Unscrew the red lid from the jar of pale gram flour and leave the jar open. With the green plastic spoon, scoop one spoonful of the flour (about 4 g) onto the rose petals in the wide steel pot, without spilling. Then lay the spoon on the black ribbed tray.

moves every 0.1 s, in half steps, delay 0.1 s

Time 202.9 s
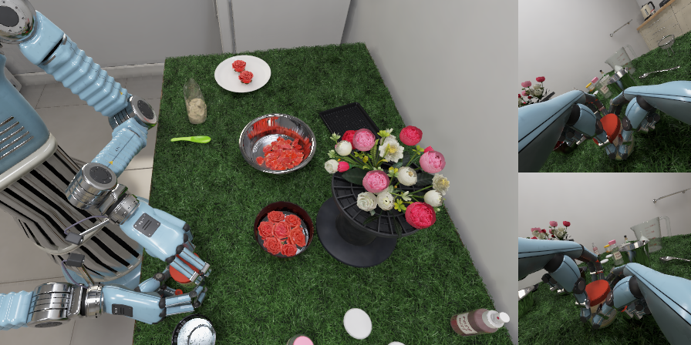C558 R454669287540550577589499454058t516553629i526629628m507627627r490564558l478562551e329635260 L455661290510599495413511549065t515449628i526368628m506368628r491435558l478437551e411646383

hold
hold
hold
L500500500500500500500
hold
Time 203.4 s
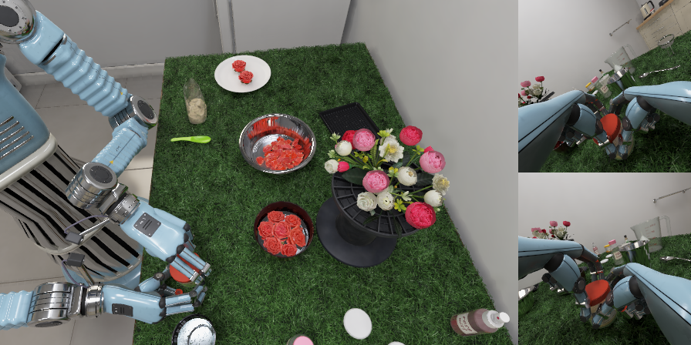C558 R454669287540550577589499454058t517553629i526629628m507627627r490564558l478562551e329635260 L455661290509599495413511549065t515449628i526368628m506368628r491435558l478437551e411646383

Rm499487499
hold
Rt503517499r500501499l500500499 Lt501484500m501513499
Rt501508500i499493500m500494500r501500500l499500500 Lt500493500i499506500m500506499l499500500
Rt500499500i500501500m501500500 L500504498499498496500t500501500i500499500m500499500r501500500
Rt500498500i500502500m500502500 Lt500503500i500498500m500498500
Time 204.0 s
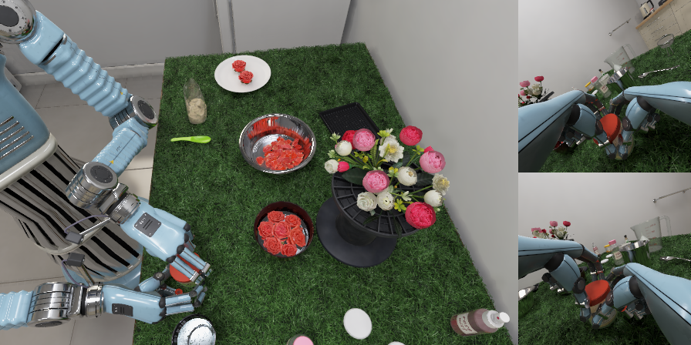C558 R454669287540550577589499454060t516553629i526630628m506628627r491564558l477562551e329635260 L455661290509599495413510549066t514449628i526367628m506368628r491435558l477438551e412646383

Rt501496500i500504500m500504500 L500502498498500498500t501504500i500496500m500496500
Rt501489499i500509500m500510500r500499502l500500502 Lt502509499i500492500m500493500r500501502l500500502
Rt500487499i500510500m500511500r500499505l502497505 Lt502510499i499492500m501493500r499501505l503503505
Rt499491499i500508500m500507500r500499510l502497506 Lt502509499i499493500m501498500r500503507l502501504
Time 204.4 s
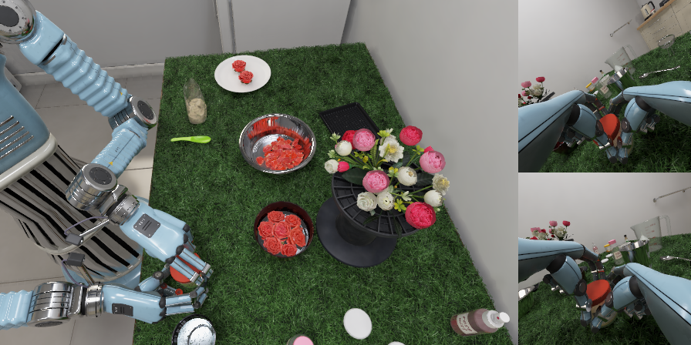C558 R454669288540550577589500454076t517545628i526638628m507636627r491563559l477562552e329635260 L455662290510599495413512548079t515457628i526362628m506361628r491436559l477438552e411646383

Rt499497499m500501500l502499506 Lt501503499i499495499m501501499r499501508l502501507
Rm500498500r499500505l501501504 Lt500499500
Ri500498500r499500503l501502503 Lr499499504l501500505
Ri500497500r499500503l501501502 Lr500500503
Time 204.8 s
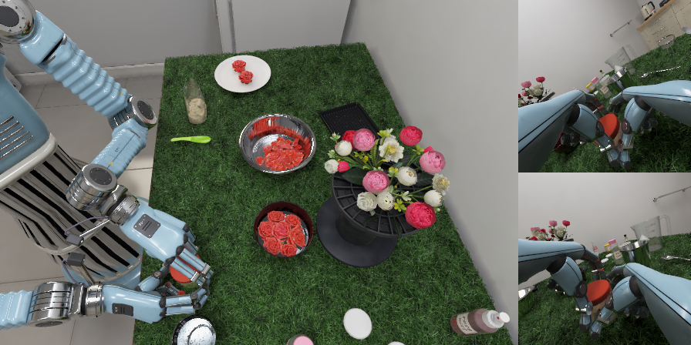C558 R454669288540550577589500454086t516539627i526644627m507639627r491562568l479560559e329635260 L455662290511599495413512548086t516461627i525357627m507361627r491438568l479440560e411646383

R498500498i500496500l501500502 Li501499499r500500503l501500502
R497500495r500501502l501500502 L500498502500502500500
R497500493i500497500 L502492500500508500500i501500499r500499501
R497498495 L502490500500520500500i500501500
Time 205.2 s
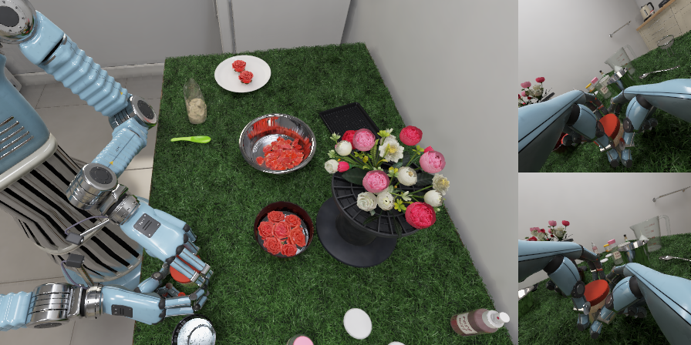C558 R454669287540550577589500454084t516540627i526641627m507639627r490563571l479561562e329635260 L455662290510599495414512550086t516461627i526357627m507361627r491437571l480440562e411646383

Ri500498500 L502488502500530500500i500503501
L501490504500534500500i500504501
L500492502498534500500
L500496500498534502500
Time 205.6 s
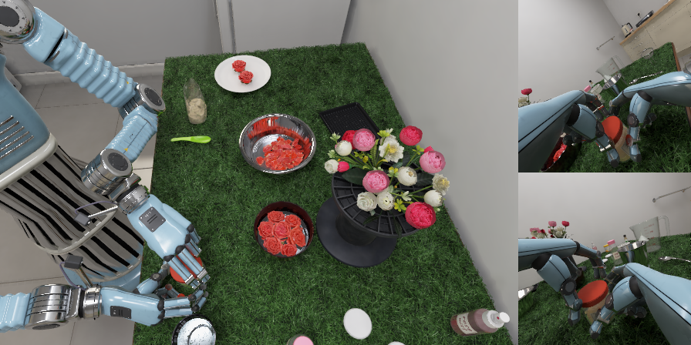C558 R454669286540550577589500454083t516540627i526639627m507639627r491563572l479561562e328635259 L455659290509599493427512568084t516461627i526360627m507361627r491437571l480440562e417643390

L502498500500536502500
L502498502500536500500
L502498502498536500500
L502500502498536502500
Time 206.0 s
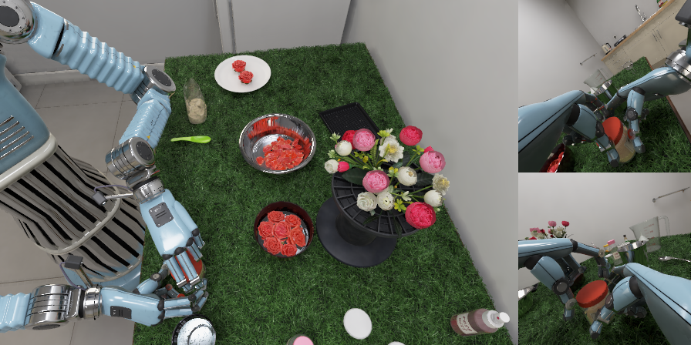C558 R454669286540550577589500454083t516540627i526639627m507639627r491563572l479561562e328635259 L456659290507599491448512585084t516461627i526361627m507361627r491437571l480440562e424636399

L502500502500534502500
L500498500500534500500
L502498500500536500500
L502500500500536502500
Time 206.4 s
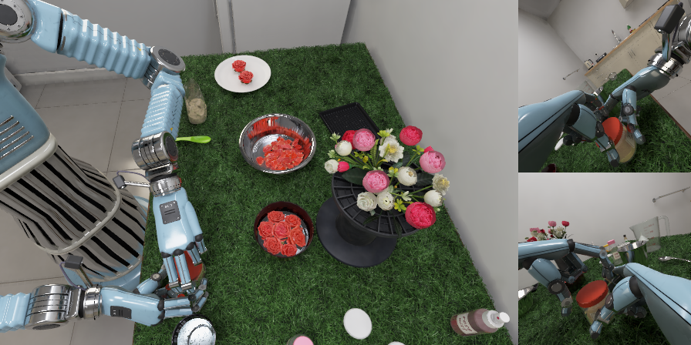C558 R454669286540550577589500454083t516540627i526639627m507639627r491563572l479561562e328635259 L456659290504599489472512595084t516461627i526361627m507361627r491437571l480440562e433626405

L502500500500536502500
L504500501500534502500
L504498501500534502500
L504500501500534500500e522470480
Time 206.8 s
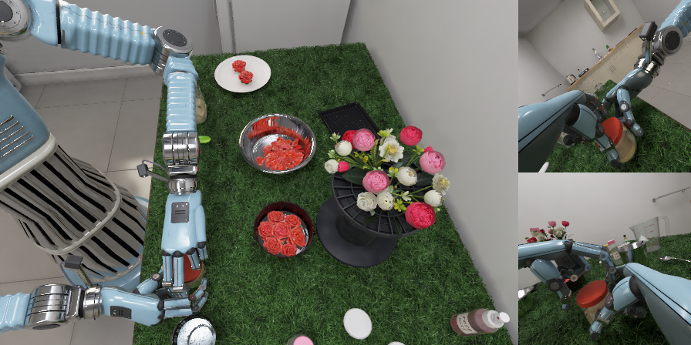C558 R454669286540550577589500454083t516540627i526639627m507639627r491563572l479561562e328635259 L456659291501599489499511599084t516461627i526361627m507361627r491437571l480440562e441613406

L504500501500534500500
L502498500500536502500
L500498498500536502500
L500498498500536500500
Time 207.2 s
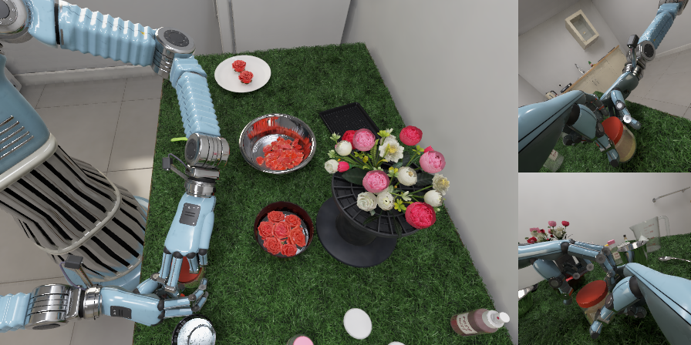C558 R454669286540550577589500454083t516540627i526639627m507639627r491563572l479561562e328635259 L457659291497599488525512596084t516461627i526361627m507361627r491437571l480440562e444610401

L500500498500534500500
L502500498500534500500
L502504500500534498500
L500506498500534498500
